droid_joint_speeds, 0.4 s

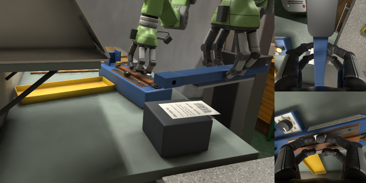R joints -36 17 23 72 123 134 87, 511 78 74, 16 -4 -99, 23 97 0, 24, tips 18 -19 131, 18 20 131, -18 19 130, -18 -19 131. L joints 26 -7 80 40 119 149 2, 483 396 160, 0 0 -100, 1 100 0, 29, tips 19 22 146, 18 -22 146, -18 -22 146, -18 22 146. Torso joints 830. Base. Camera 926 732 292, -50 -79 -35, -85 52 5

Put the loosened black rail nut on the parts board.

[-0.02, 0.06, -0.04, -0.04, -0.15, 0.13, 0.49, 0.96, 0.000, 0.000, -0.004, 0.000, -0.010, -0.007, 0.000, -0.007, -0.005, 0.000, 0.010, -0.005, 0.00, 0.00, 0.00, 0.00, 0.00, 0.00, 0.00, 0.89, 0.000, 0.000, 0.000, 0.000, 0.000, 0.000, 0.000, 0.000, 0.000, 0.000, 0.000, 0.000, 0.000, 0.000, 0.000, 0.000]
